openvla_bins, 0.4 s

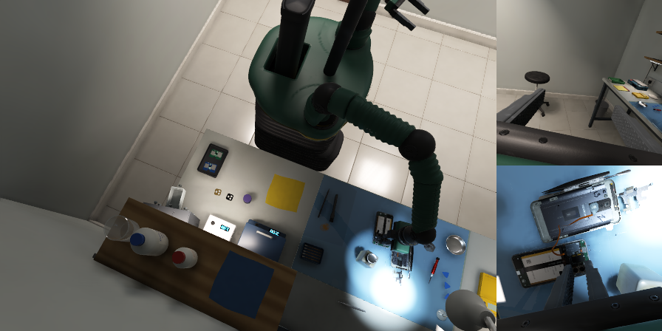R 572 308 1182, 0 33 94, -28 90 -32, 20. L 731 -629 1227, 74 67 -4, -65 71 -27, 110. Base. Camera 2083, -1 -33 -95

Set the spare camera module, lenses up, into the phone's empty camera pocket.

130 135 150 129 128 128 41 128 128 128 128 128 128 255 128 128 128
